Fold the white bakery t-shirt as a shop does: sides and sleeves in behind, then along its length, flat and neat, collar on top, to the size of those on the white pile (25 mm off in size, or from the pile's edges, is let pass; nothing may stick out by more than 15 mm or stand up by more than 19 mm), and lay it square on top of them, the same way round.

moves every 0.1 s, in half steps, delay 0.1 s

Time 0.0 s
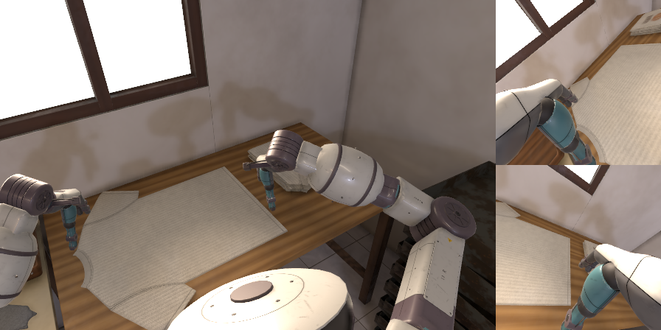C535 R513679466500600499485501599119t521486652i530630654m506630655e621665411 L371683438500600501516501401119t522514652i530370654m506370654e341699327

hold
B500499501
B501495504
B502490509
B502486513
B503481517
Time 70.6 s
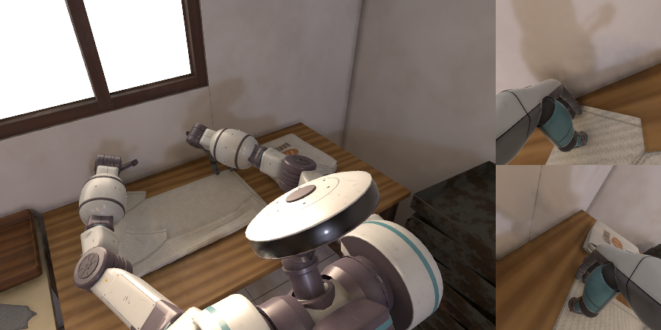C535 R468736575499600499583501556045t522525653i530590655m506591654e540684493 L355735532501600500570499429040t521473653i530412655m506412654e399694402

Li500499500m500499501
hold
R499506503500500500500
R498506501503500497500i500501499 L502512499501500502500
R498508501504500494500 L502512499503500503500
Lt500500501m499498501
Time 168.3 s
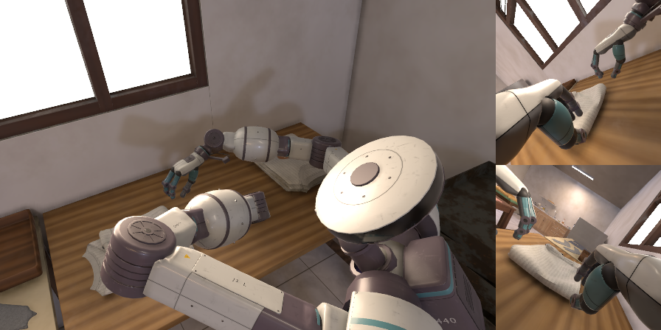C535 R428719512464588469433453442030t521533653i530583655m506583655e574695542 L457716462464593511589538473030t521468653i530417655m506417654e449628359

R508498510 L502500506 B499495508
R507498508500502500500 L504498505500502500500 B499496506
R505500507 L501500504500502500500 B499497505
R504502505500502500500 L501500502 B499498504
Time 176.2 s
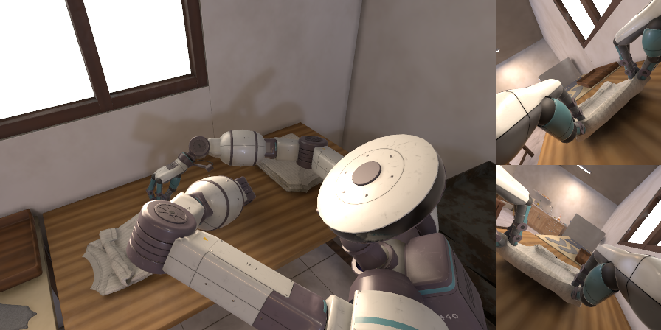C535 R413716501464589472430455445000t522544654i530564656m506564655e559692541 L439715457456589487585545526001t522456654i531435655m505435655e455629374

R494460496503500497500 L495460498501500496500
R497458497502500495500 L494460496502500495500
R497460497502500495500 L494460496502500495500
R495458498505500496500 L495458498502500495500
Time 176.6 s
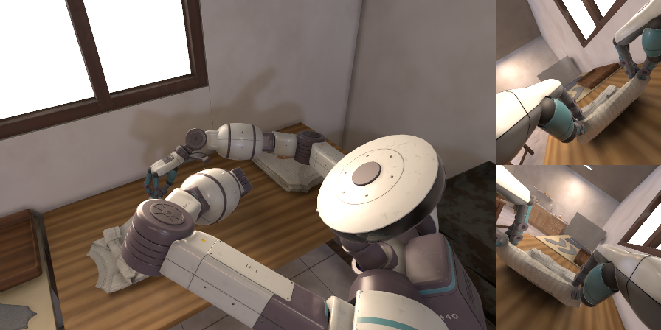C535 R412708500467591474428458445000t522544654i530564655m506564655e556687541 L438706456460591488587542526001t522456654i531435655m505435655e455625369

R495464498503500497500 L497464497501500496500e503480484
R497480499 L497480499e504486494
Le503496501
hold
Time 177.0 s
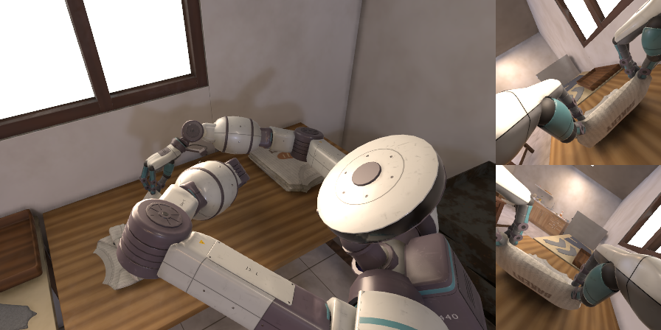C535 R411701499468592475428460444000t522544654i530564655m506564655e554684541 L437700456462592489588540526001t522456654i531435655m505435655e455622367

hold
hold
hold
L501500497
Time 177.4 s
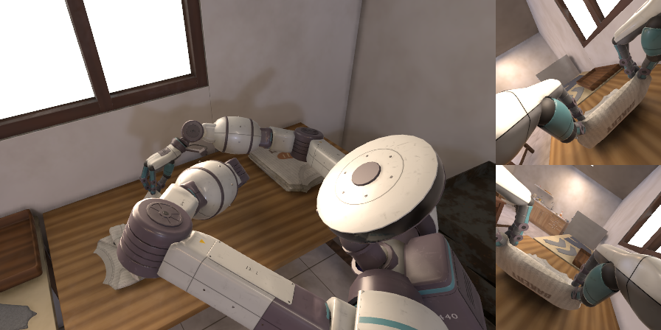C535 R411702500468592475428460444000t522544654i530564655m506564655e555684541 L437701456462592489588540526001t522456654i531435655m505435655e455622367

L501500497
hold
hold
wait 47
R499480498501500497500 L497480499501500497500
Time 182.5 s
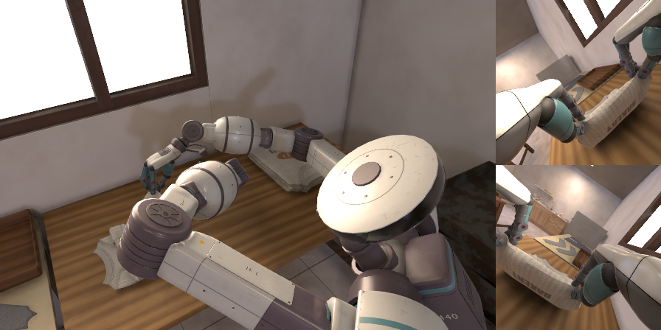C535 R411702500468592475428460444000t522544654i530564655m506564655e555684541 L437701456462592489588540526001t522456654i531435655m505435655e455622366

R497462497503500497500 L497462497501500496500
R496450495505500496500e484468497 L496452495502500495500e505474479
R496452495504500494500e486468497 L496452495502500495500
R497452497505500496500e486470497 L495452498502500493500
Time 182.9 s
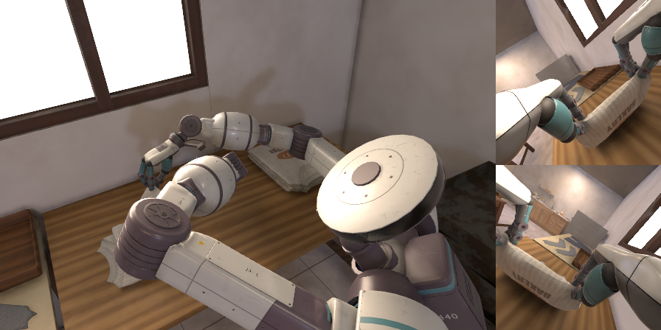C535 R410696499471593477427463443000t522544654i530564655m506564655e552680541 L437694455464593489589537527001t522456654i531435655m505435655e456619363

R496454499503500497500e483472495 L496454499502500493500
R496452499502500495500 L495454498
R497450497502500495500 L495452498501500496500
R499452496505500496500 L497452497502500495500
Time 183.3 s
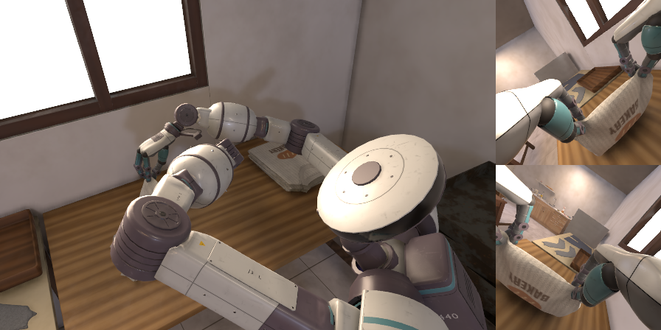C535 R410685499474594479425466442000t522544654i530564655m506564655e549674540 L436684455468594490590534527001t522456654i531435655m505435655e457615359

R497452499505500496500 L497452497502500495500
R497452499503500497500 L497452499501500496500e510478486
R497454497503500497500e482468492 L496452499501500496500e510478488
R497454499505500496500e482464492 L497454499502500495500e506484487
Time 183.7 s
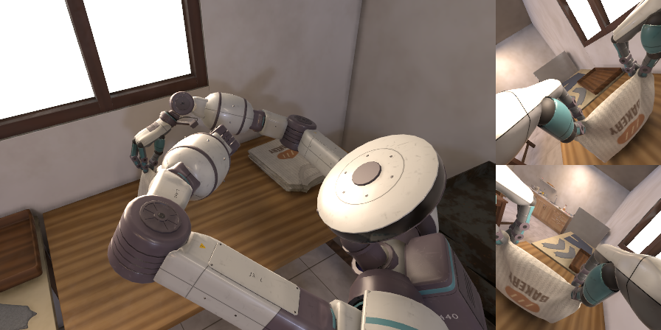C535 R409674498477596482425470441000t522544654i530564655m506564655e544667538 L435672454472596492592529527001t522456654i531435655m505435655e458610355

R497452499505500496500e481468490 L497454497502500495500e506484487
R499454496502500495500e481472490 L497456497501500496500e509482490
R497454497502500495500e483472489 L497456499501500496500e510482492
R497456499503500497500e483470489 L498456501501500496500
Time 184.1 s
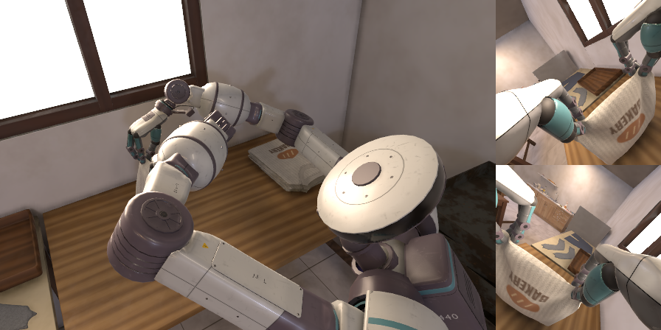C535 R409664498480597484424475441000t522544654i530564655m506564655e540660535 L435663454475597493592526528001t522456654i531435655m505435655e460606353

R498458501503500497500 L500458500502500495500
R499460498503500497500 L497458499
R499462498503500497500 L497460499501500496500
R499462498503500497500 L499462498501500496500
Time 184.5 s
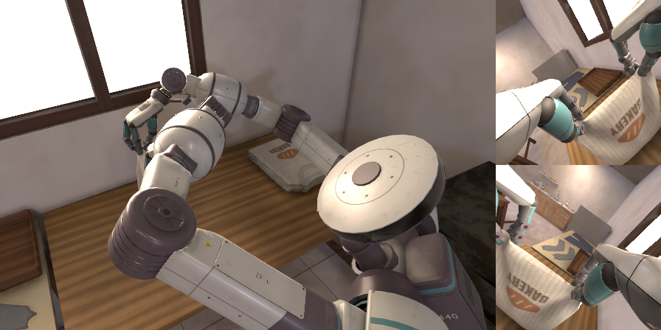C535 R408655498482597486423478440000t522544654i530564655m506564655e536655533 L434653454478597494593523528001t522456654i531435655m505435655e461603352

R497462499 L499464498501500497500
R499464498503500497500 L497466499501500497500
R500466500 L497468499501500497500e509486497
R500470500 L499470498501500497500e510484498
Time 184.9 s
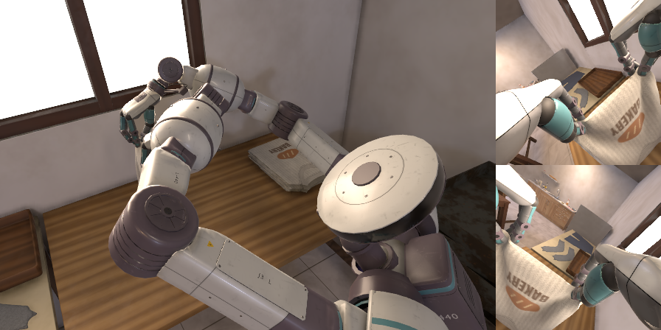C535 R408648498484598488423480440000t522544654i530564655m506564655e534651531 L434647454481598494594520528001t522457654i531436655m505435655e462602351

R500472500502500499500 L500470500501500497500
R500472500503500497500 L500472500501500497500
R499476498 L500478500
R497486499 L498486501499500498500
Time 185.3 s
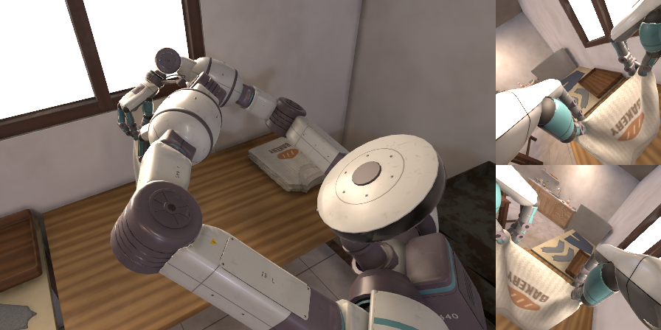C535 R408641498486598489422482440000t522544654i530564655m506564655e531646528 L434640454483598495594518529001t522457654i531436655m505435655e464599350

hold
R501500502
hold
hold
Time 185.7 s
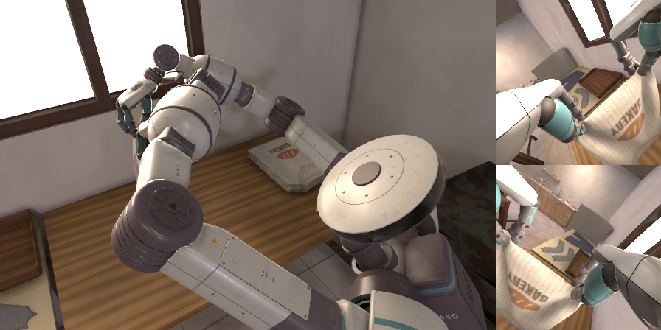C535 R408640498486598489422483440000t522544654i530564655m506564655e531646528 L434639454483598495594517529001t522457654i531436655m505435655e464599351

hold
hold
hold
hold
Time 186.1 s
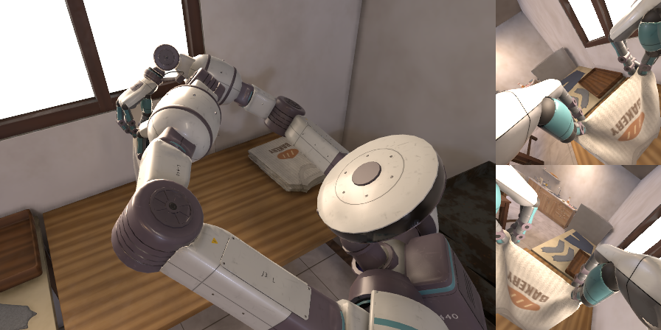C535 R408640498486598489422482440000t522544654i530564655m506564655e531646528 L434638454483598495594518529001t522457654i531436655m505435655e464599351

hold
hold
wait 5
R511500496500504500500e516496509 L508500493500504500500
R523500494500506500500e532498518 L515500488500506500500
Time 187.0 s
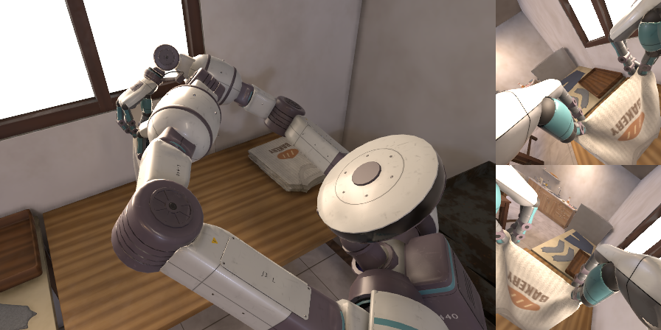C535 R408640498486598489422482440000t522544654i530564655m506564655e531646528 L434639454483598495594518529001t522457654i531436655m505435655e464599351

R533498492500508500500 L520498484500506500500
R535496491500508500500 L522496484500508500500
R537502491500508500500 L524502483499510498500
R539500490500510500500 L521500482499510498500
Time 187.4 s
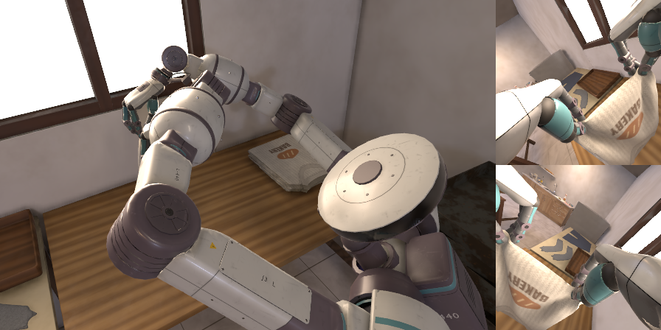C535 R414640496486598490419483444000t522544654i530564655m506564655e538646532 L438639451483598496596518523001t522457654i531436655m505435655e463598346

R543500491499510498500 L525500480500510500500
R546500487497510499500 L529498479500510500500e504494469
R550498486500512500500e548502521 L530496478499510498500
R553500487500512500500e550498520 L532498478499512498500
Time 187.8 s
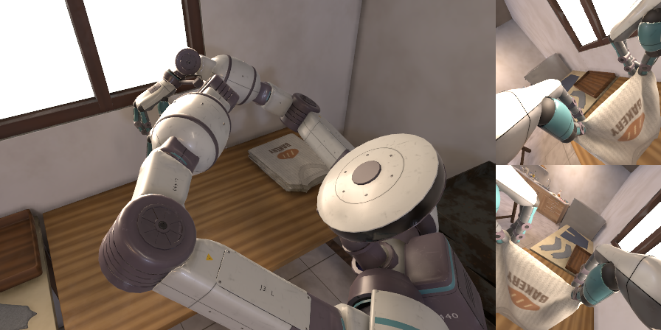C535 R425640494485598491414483452000t522544654i530564655m506564655e549648538 L444639446482598497597518515001t522457654i531436655m505435655e463597338

R554498485500512500500e554494519 L532498476502512499500
R554500485499514498500 L532500476499512498500
R558498483499514498500 L532498476499514498500
R560500483500514500500 L534500477499514498500
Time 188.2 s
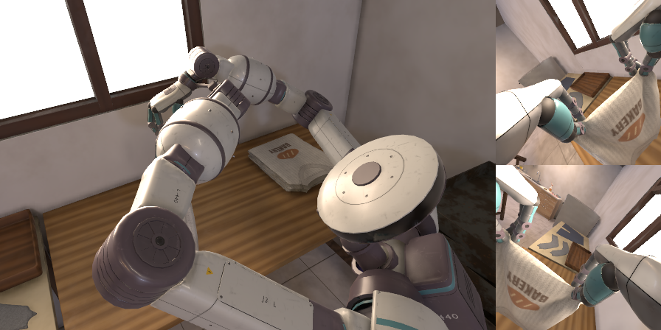C535 R436640490484598493410483461000t522544654i530564655m506564655e561647542 L451638441482598499598518506001t522457654i531436655m505435655e463597331

R560500483500514500500 L534500477499514498500
R560498483497514499500 L534498477500514500500
R561500480499514498500e548496510 L533500475500514500500e503498467
R561500480500514500500e548494508 L533500475499514498500e505496466
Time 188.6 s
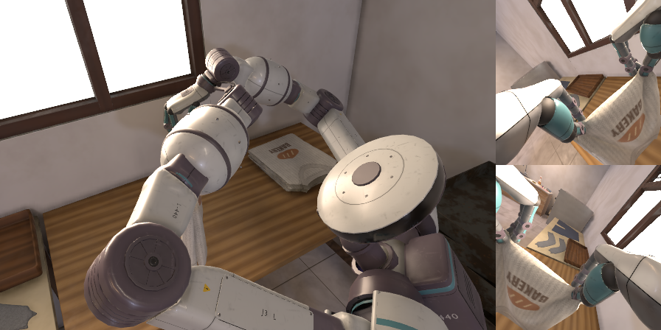C535 R450640487483598495406482471000t522544654i530564655m506564655e571648545 L459639436482598501598518495001t523457654i531436655m505436655e463598324

R561498480500514500500e545496507 L536498476499514498500
R559500481499514498500 L534498477499514498500
R557500481499514498500 L533500479499512498500
R555500482499512498500 L531500480499512498500
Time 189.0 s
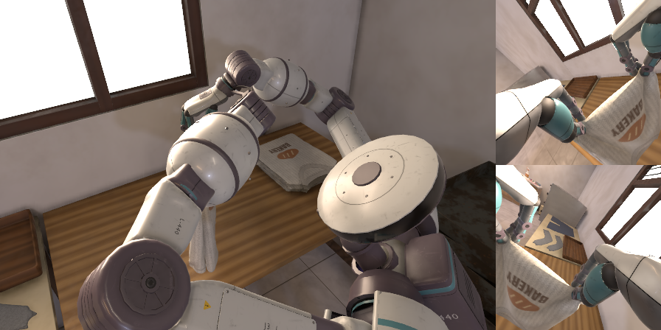C535 R461640483482598497404482480000t521544654i530564655m506564655e579647546 L466638432482598503597518486001t523457654i531435655m505436655e463598319

R555500482499512498500 L529500481499512498500
R553500481499512498500 L529498481500512500500
R551498482500512500500e530492500 L529498481500512500500e489516483
R549500482500512500500 L528500483499512498500e480530492
